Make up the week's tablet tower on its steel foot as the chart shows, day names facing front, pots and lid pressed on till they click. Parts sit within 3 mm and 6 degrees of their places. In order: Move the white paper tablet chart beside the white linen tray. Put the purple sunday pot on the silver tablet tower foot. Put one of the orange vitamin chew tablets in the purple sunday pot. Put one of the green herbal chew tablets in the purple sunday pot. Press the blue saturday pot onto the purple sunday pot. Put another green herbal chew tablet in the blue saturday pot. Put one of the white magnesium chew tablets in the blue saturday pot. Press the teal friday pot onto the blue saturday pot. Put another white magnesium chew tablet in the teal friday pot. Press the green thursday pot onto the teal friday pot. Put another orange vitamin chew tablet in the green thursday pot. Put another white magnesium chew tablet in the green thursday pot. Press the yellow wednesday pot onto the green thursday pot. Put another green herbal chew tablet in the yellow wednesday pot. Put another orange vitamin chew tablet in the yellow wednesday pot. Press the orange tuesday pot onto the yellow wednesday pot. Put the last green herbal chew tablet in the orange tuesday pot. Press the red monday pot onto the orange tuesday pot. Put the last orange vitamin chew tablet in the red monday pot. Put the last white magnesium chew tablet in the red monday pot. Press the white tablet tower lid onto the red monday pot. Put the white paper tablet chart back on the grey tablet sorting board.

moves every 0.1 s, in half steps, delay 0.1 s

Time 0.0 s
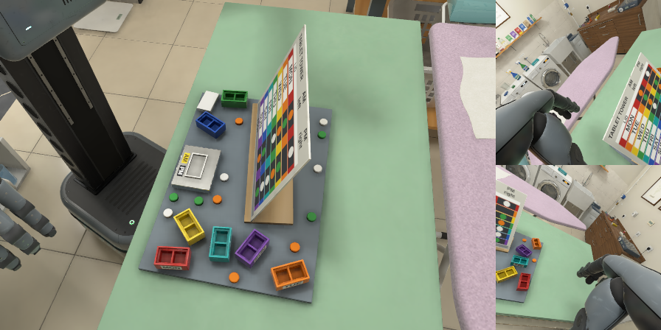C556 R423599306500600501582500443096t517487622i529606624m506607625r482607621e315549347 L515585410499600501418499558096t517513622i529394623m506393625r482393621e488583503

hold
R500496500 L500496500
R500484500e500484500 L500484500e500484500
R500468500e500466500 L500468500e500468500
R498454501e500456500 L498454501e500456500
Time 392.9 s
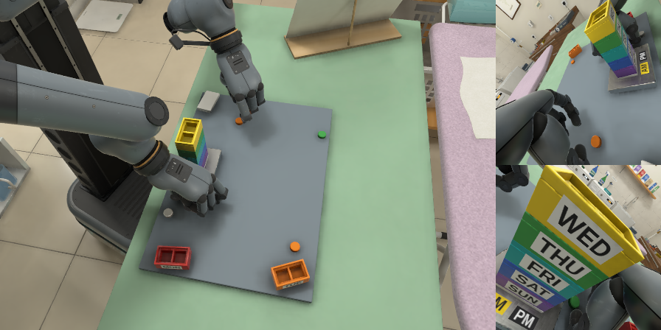C556 R467665342497600492596500472015t517524608i526568609m506544575r487540567e398547321 L489656394508600505453500588015t517476607i526432609m506456575r487459567e468616504

R498514501
R498510501i500501500
hold
Ri500501501
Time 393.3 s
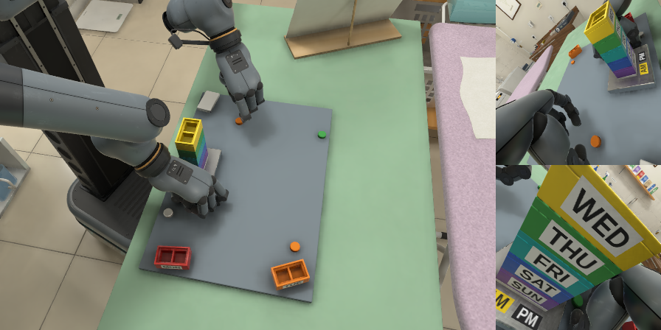C556 R467667343498600491596499471014t517525607i526568608m506544575r487540567e399549321 L488656394508600505453500588015t517476607i526432609m506456575r487459567e468616504

hold
R499506498501500502500
R499492498504500500500
R499474498511500498500i500501502
R499450498512500497500
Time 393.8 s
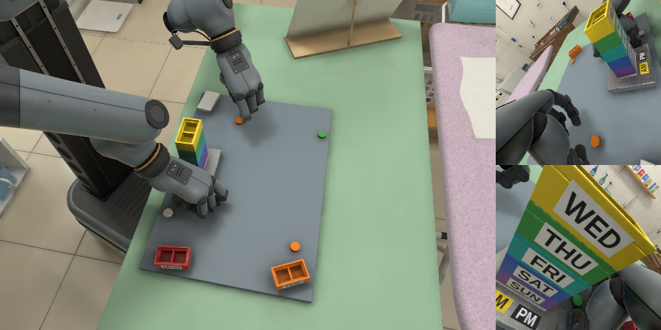C556 R467665343498600493596500471015t517525608i526568609m506544575r487540567e398549321 L488656394508600505453500588015t517476607i526432609m506456575r487459567e468616504

R499438498511500498500i500500499
R500446500506500499500
R501462502
R500482500
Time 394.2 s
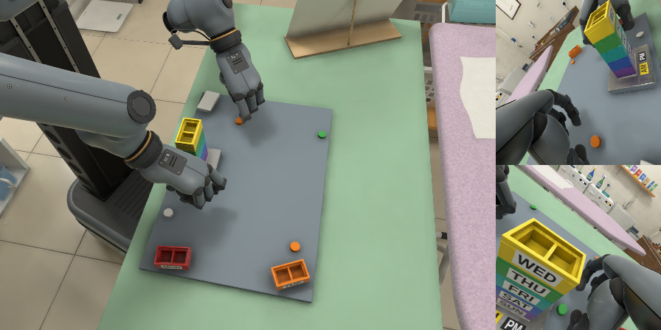C556 R467654343500600500596500471015t517524608i526568609m506544575r487540567e392540321 L488656394508600505453500588015t517476607i526432609m506456575r487459567e468616504

hold
hold
hold
R501516502496500500500e513508502
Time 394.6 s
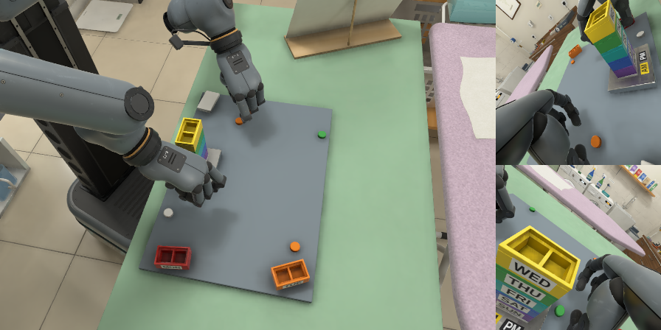C556 R467653342499600500596501471015t517524608i526568608m506544575r487540567e391538321 L488656394508600505453500588015t517476607i526432609m506456575r487459567e468616504

R501534502492500502500e525520504
R501550502490500503500
R500554500489500502500
R498546501
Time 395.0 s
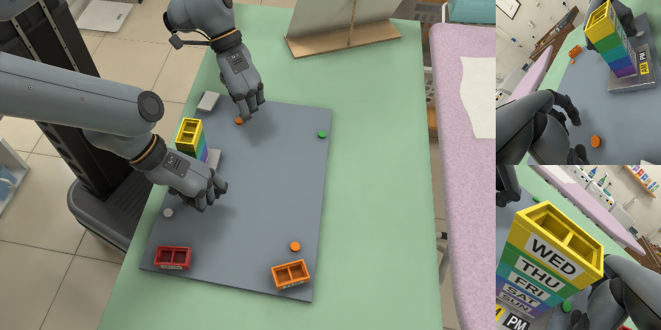C556 R467661342498600494596501471015t517524608i526568608m506544575r487540567e396542321 L488656394508600505453500588015t517476607i526432609m506456575r487459567e468616504

R498530501496500500500
R500518500
R498514501
hold
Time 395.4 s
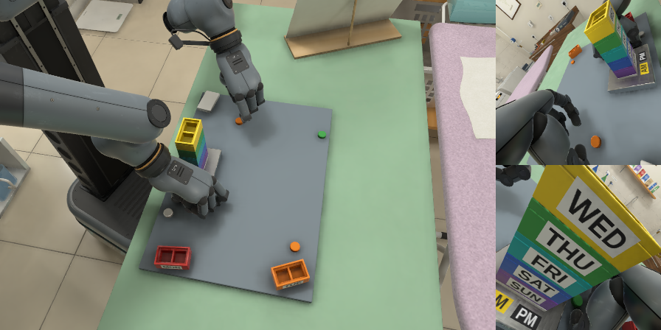C556 R467666342497600491596500471015t517524607i526568608m506544575r487540567e399548322 L488656394508600505453500588015t517476607i526432609m506456575r487459567e468616504

Ri500500501
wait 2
R499492498504500500500t501500501i500500502
R499474498510500497500
R501450497511500496500
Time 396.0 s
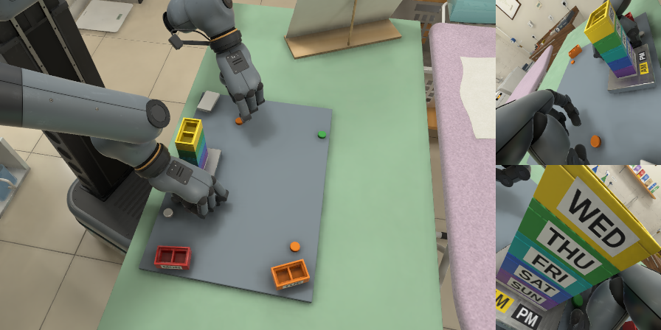C556 R467666343498600493596500471015t517524608i526568609m506544575r487540567e398548321 L488656394508600505453500588015t517476607i526432609m506456575r487459567e468616504

R497438499510500497500i500500499
R498446501506500499500
R501462502
R501482502
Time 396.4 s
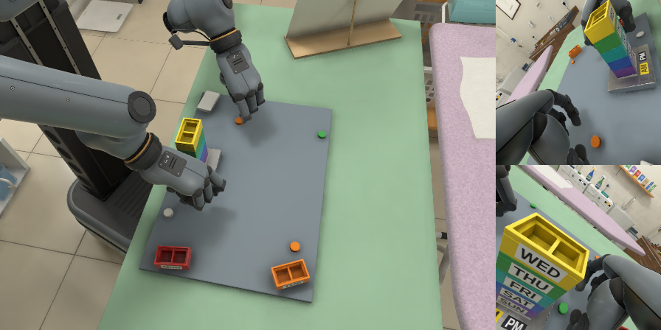C556 R467655342500600499596500471015t518524608i526568609m506544575r487540567e392540320 L488656394508600505453500588015t517476607i526432609m506456575r487459567e468616504

hold
hold
hold
R500516500496500500500
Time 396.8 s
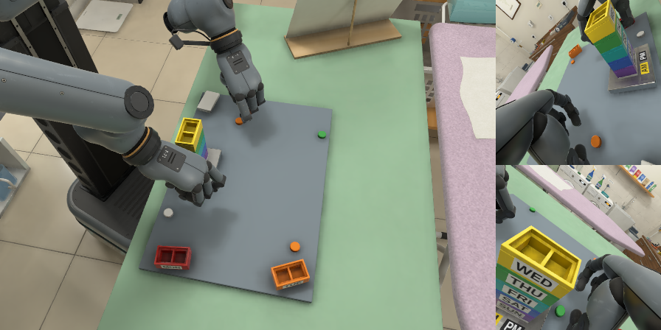C556 R467653343500600500596500471015t518524608i526568609m506544575r487540567e391538321 L489656394508600505453500588015t517476607i526432609m506456575r487459567e468616504

R502534499492500502500
R502550499490500503500e533532504
R500554500490500503500
R501544502492500502500
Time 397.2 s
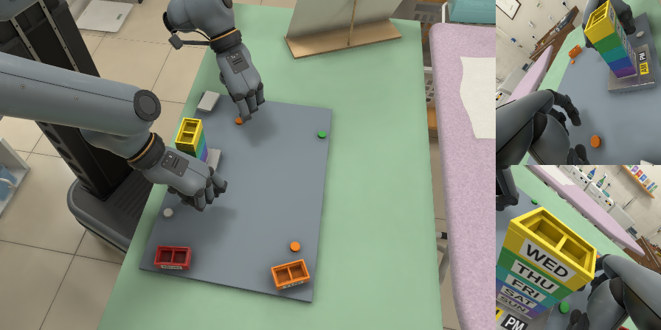C556 R467659342498600495596500471015t518525608i526568609m506544575r487540567e396543321 L488656394508600505453500588015t517476607i526432609m506456575r487459567e468616504

R501530502496500500500
R498518501497500499500
R497514499
hold
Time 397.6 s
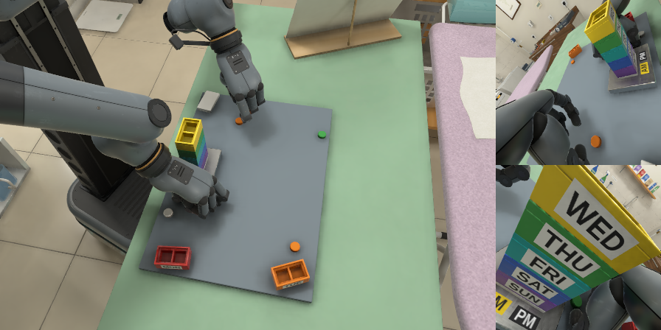C556 R467666342497600491596500471015t518525608i526568609m506544575r487540567e399548322 L488656394508600505453500588015t517476607i526432609m506456575r487459567e468616504

Rt499500500
Ri500500501
hold
R497504499
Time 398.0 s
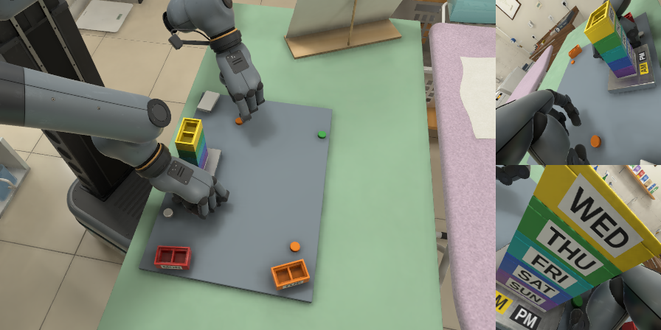C556 R467667342498600491596500471014t517525607i526568608m506544575r487540567e399549322 L488656394508600505453500588015t517476607i526432609m506456575r487459567e468616504

R497492499506500499500
R496474498511500498500t500499501i500501502
R498450497512500497500
R500438500510500497500i500500499
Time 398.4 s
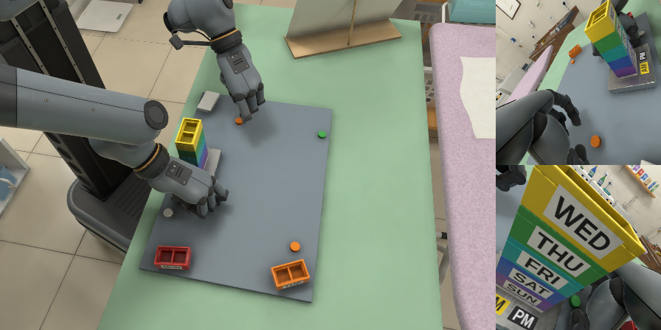C556 R467664342499600495596500471015t517525607i526568609m506544575r487540567e397547321 L489656394508600505453500588015t517476607i526432609m506456575r487459567e468616504

R501446502506500499500
R499464503
R500482500t500501500
hold
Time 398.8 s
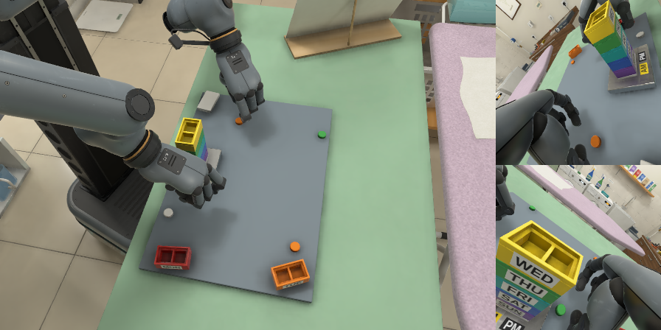C556 R467653342500600500596500471015t517524608i526568609m506544575r487540567e392538321 L488656394508600505453500588015t517476607i526432609m506456575r487459567e468616504

hold
hold
R500516500496500500500
R501534502491500501500
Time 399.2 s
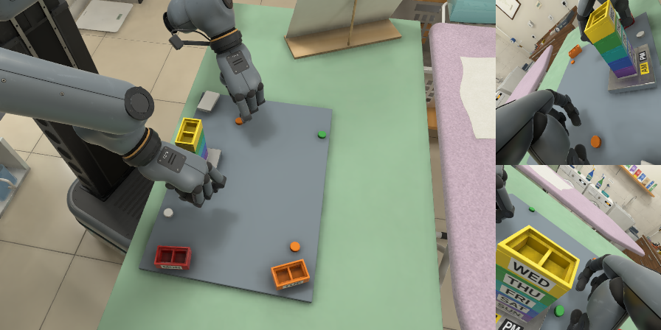C556 R467653342499600500596500471014t517525608i526568609m506544575r487540567e392538321 L488656394508600505453500588015t517476607i526432609m506456575r487459567e468616504

R501550502489500502500
R501554502490500503500e534538506
R499544503494500501500e526530505
R499530503496500500500
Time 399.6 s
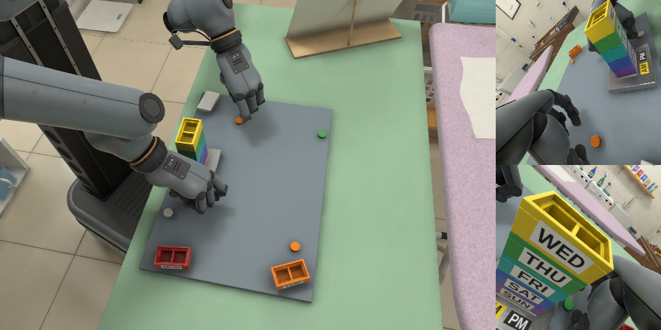C556 R467662342498600493596500471014t517525608i526568609m506544575r487540567e397545321 L488656394508600505453500588015t517476607i526432609m506456575r487459567e468616504

R500518500
R499514498
hold
Ri500500501
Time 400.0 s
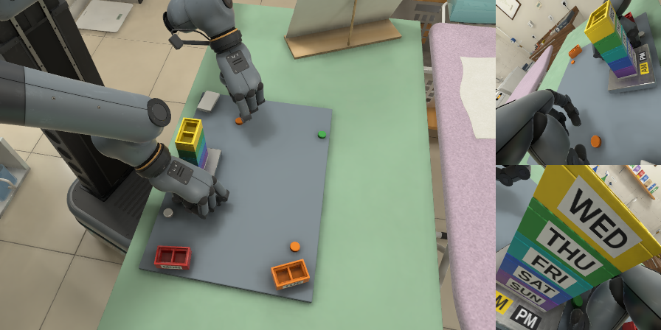C556 R467667342498600491596499471014t517525607i526568608m506544575r487540567e399548322 L488656394508600505453500588015t517476607i526432609m506456575r487459567e468616504

hold
Rt501499501
R497506499
R497492499504500500500
R497474499511500498500i500501502
R501450497511500498500i500500501
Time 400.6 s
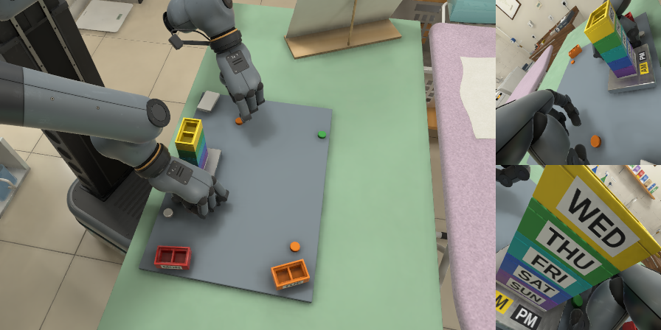C556 R467666343498600493596500471015t518524608i526568609m506544575r487540567e399548321 L488656394508600505453500588015t517476607i526432609m506456575r487459567e468616504

R499438498510500497500i500500499
R498446501506500499500t499500500
R498464501
R503482501
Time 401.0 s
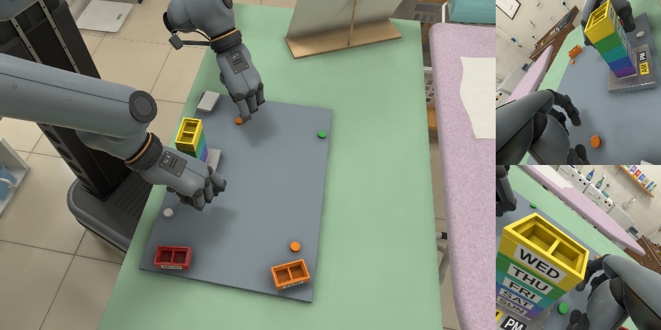C556 R467655342500600499596500471015t518524608i526568609m506544575r487540567e393539321 L488656394508600505453500588015t517476607i526432609m506456575r487459567e468616504

hold
R500500500
hold
R498502501
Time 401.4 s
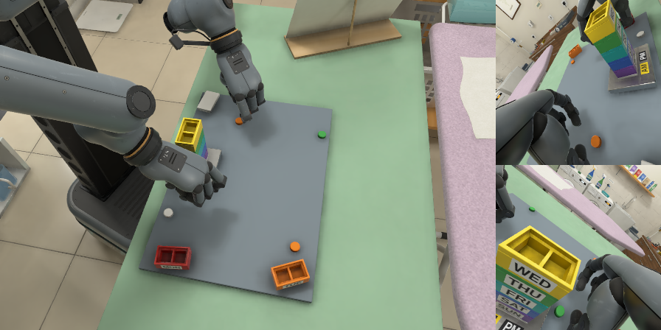C556 R467653342499600499596501471015t517524608i526568608m506544575r487540567e392537321 L489656394508600505453500588015t517476607i526432609m506456575r487459567e468616504

R498516501496500500500
R501534502492500502500
R501548502492500502500
R501552502491500501500
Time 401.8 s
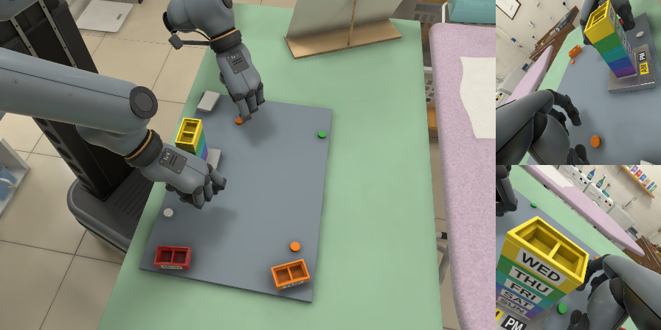C556 R467656343498600497596501471015t517524608i526568608m506544575r487540567e394540321 L488656394508600505453500588015t517476607i526432609m506456575r487459567e468616504

R500544500491500501500
R498530501
R498518501
R500514500498500501500
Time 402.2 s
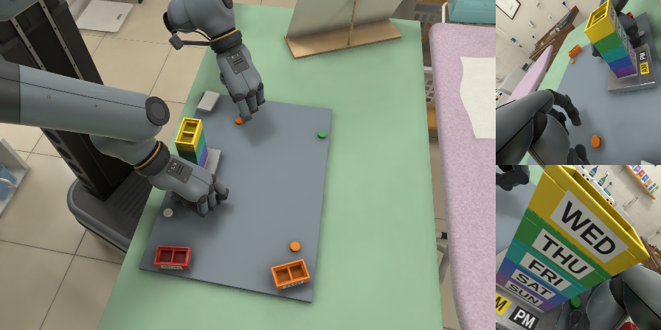C556 R467666343498600492596500471015t517524608i526568608m506544575r487540567e399548321 L488656394508600505453500588015t517476607i526432609m506456575r487459567e468616504

hold
Rt501500500i500500501
hold
Rt501500501
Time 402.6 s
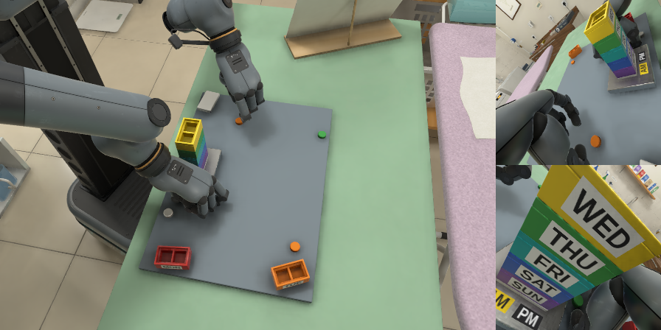C556 R467667343497600491596500471015t517524607i526568608m506544575r487540567e399549322 L488656395508600505453500588015t517476607i526432609m506456575r487459567e468616504

R497504499502500499500i500501502
R497490499506500499500
R496474498511500498500
R499450498511500496500e476458498
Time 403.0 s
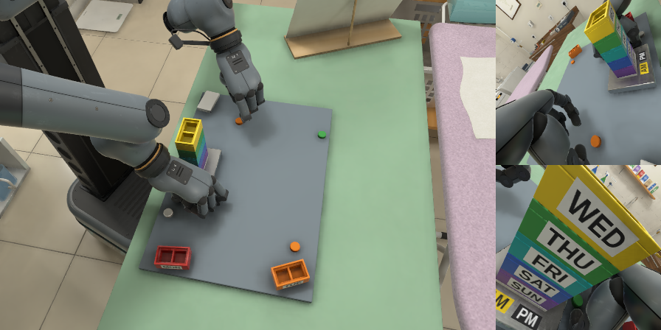C556 R467666343498600493596500471015t518525608i526568609m506544575r487540567e398548321 L488656394508600505453500588015t517476607i526432609m506456575r487459567e468616504

R499438498510500497500
R500444500506500499500i500500499
R500462500
R500482500
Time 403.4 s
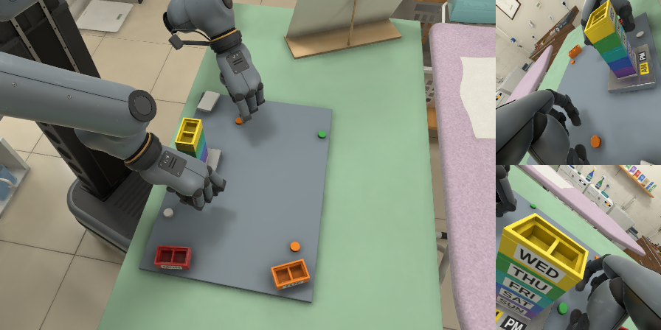C556 R467655342500600499596500471015t518524608i526568610m506544575r487540567e393539321 L488656394508600505453500588015t517476607i526432609m506456575r487459567e468616504

hold
hold
hold
R501516502496500500500
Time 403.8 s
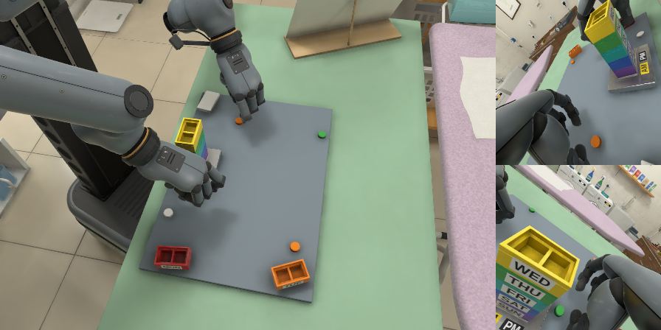C556 R467653342500600500596500471015t518524608i526568609m506544575r487540567e392537321 L488656394508600505453500588015t517476607i526432609m506456575r487459567e468616504

R502536503492500502500
R501552502490500503500
R501556502490500503500
R501544502492500502500
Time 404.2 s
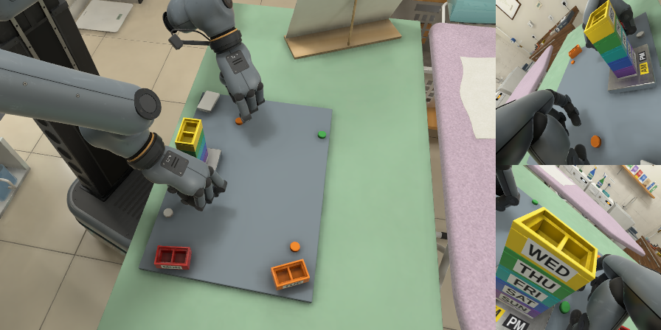C556 R467659343498600495596500471015t518524608i526568609m506544575r487540567e396542322 L488656394508600505453500588015t517476607i526432609m506456575r487459567e468616504

R499530503
R498518501497500499500
R499514498
hold
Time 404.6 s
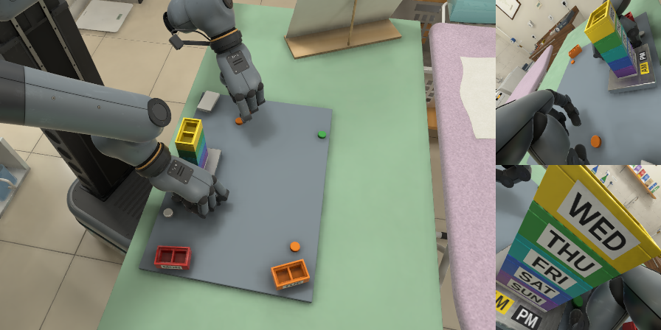C556 R467666343498600491596500471015t518524608i526568609m506544575r487540567e400548322 L488656394508600505453500588015t517476607i526432609m506456575r487459567e468616504

hold
Ri500500501
hold
R497506499t499500501
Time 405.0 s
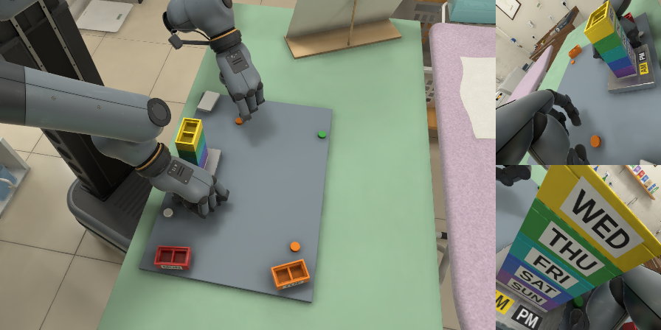C556 R467667343498600491596499471015t518524607i526568608m506544575r487540567e400548322 L488656395508600505453500588015t517476607i526432609m506456575r487459567e468616504

R497494499504500500500
R499476498511500498500i500501502
R501450497512500497500i500500501
R499436498511500498500i500500499
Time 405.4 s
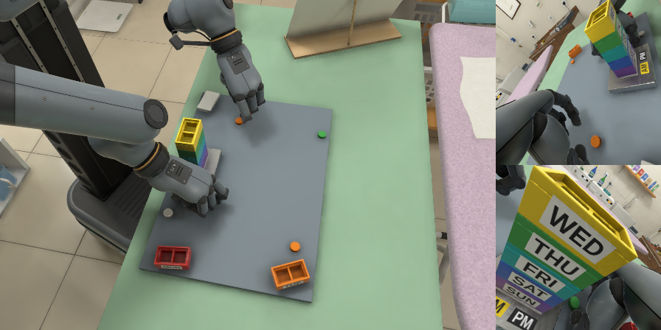C556 R467663343499600496596500471015t517524608i526569610m506544575r487540567e398547321 L489656394508600505453500588015t517476607i526432609m506456575r487459567e468616504

R498446501506500499500
R498464501
R502482499
Rt501500499
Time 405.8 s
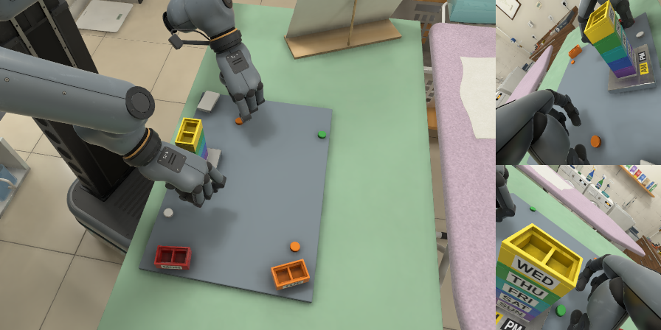C556 R467653343500600500596500471015t517524608i526568609m506544575r487540567e392538321 L488656394508600505453500588015t517476607i526432609m506456575r487459567e468616504

R500500500
hold
R498502501e506498503
R498518501496500500500
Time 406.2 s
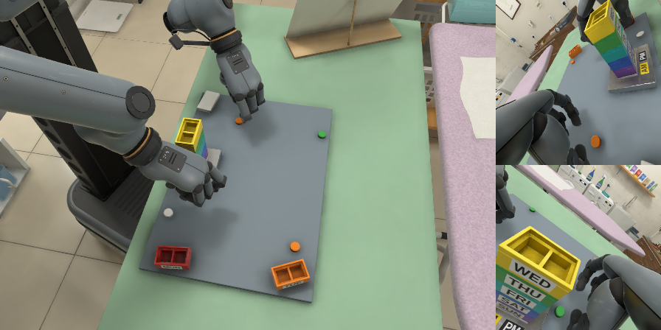C556 R467653342499600500596501471015t518524607i526568608m506544575r487540567e392537321 L488656394508600505453500588015t517476607i526432609m506456575r487459567e468616504

R501534502492500502500
R501548502490500503500
R500552500489500502500
R498542501491500501500
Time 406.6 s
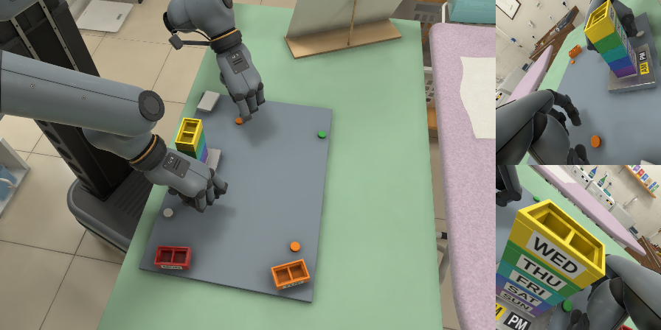C556 R467661343498600494596501472015t518524607i526568608m506544575r487540567e397542322 L488656394508600505453500588015t517476607i526432609m506456575r487459567e468616504

R498530501
R500520500
R500514500
R498508501498500501500i500500501
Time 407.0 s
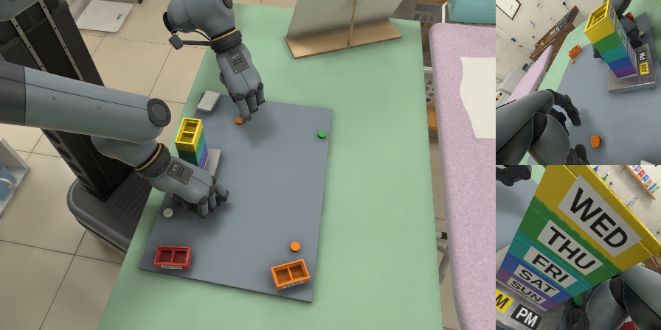C556 R467667342498600491596500472015t518524607i526568608m506544575r487540567e400548322 L488656394508600505453500588015t517476607i526432609m506456575r487459567e468616504

Rt500500501
hold
Ri500501502
R497506499503500501500t499500501
R497492499506500499500
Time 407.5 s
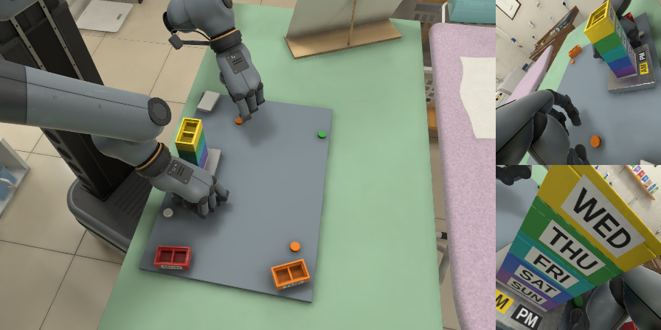C556 R467667342498600490596500471014t518525607i526568608m506544575r487540567e400548322 L488656394508600505453500588015t517476607i526432609m506456575r487459567e468616504

R497476499511500498500t499499501
R499452498512500497500
R499436498512500497500
R500444500t501500499i500500499
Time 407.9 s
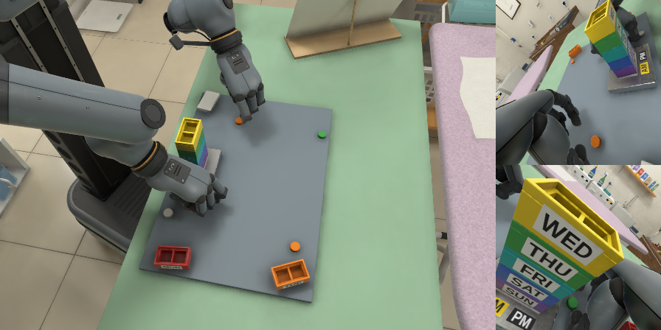C556 R467661342499600497596500471015t517524608i526568610m506544575r487540567e396544321 L489656394508600505453500588015t517476607i526432609m506456575r487459567e468616504

R500462500e492466507
R500482500e499482505
Re502492503
hold
